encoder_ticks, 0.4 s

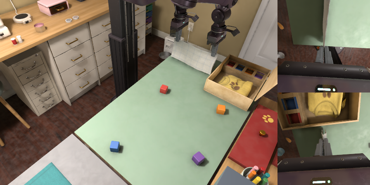R joints 83 -5 -106 74 -72 -9 -6, 454 88 146, 11 0 -99, -7 -100 -1, 2. L joints 83 27 -118 136 -73 -29 13, 228 102 146, 4 0 -100, -7 -100 0, 2. Torso joints 853. Base. Camera 688 -844 759, -44 54 -72, 79 62 -1
2993,1994,844,2893,1225,1947,1975,2,2993,2353,708,3593,1219,1720,2191,2,853,0,0,2048

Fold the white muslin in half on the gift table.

2979,2047,835,2940,1263,1925,1961,2,2981,2285,696,3548,1224,1726,2219,0,853,0,0,2048
